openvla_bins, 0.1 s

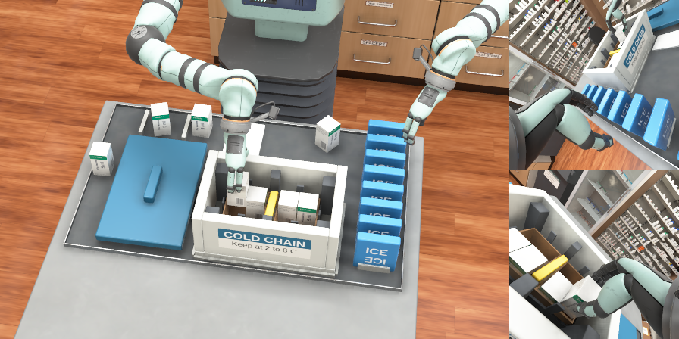R -35 23 1853, 1 64 77, -16 76 -63, 37, tips 13 13 105, 18 62 106, 3 63 105. L 355 -87 1878, 0 64 77, 55 -64 54, 48, tips 13 -9 105, 18 -69 106, 4 -70 106. Base. Camera 1579, 0 -65 -76

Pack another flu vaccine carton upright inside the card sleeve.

128 128 128 128 128 128 71 128 128 128 128 128 128 128 128 128 128 128 128 128 128 128 151 128 128 128 128 128 128 128 128 128 128 128 128
